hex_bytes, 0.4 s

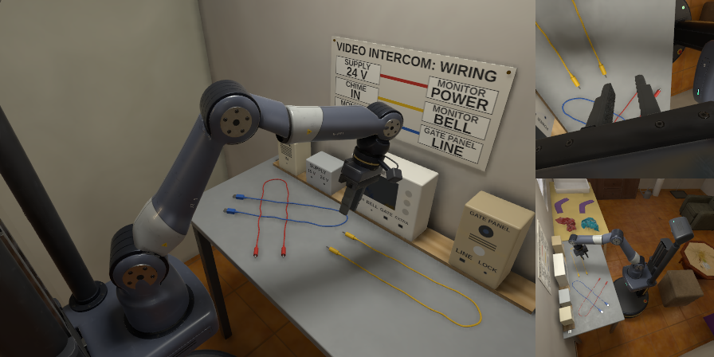R 152 567 682, -29 95 -12, -66 -29 -69, 30. Base. Camera 768, -5 56 82, 100 8 0

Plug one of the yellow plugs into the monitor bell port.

7C53CCB60A7F47A6F3BA0800800800
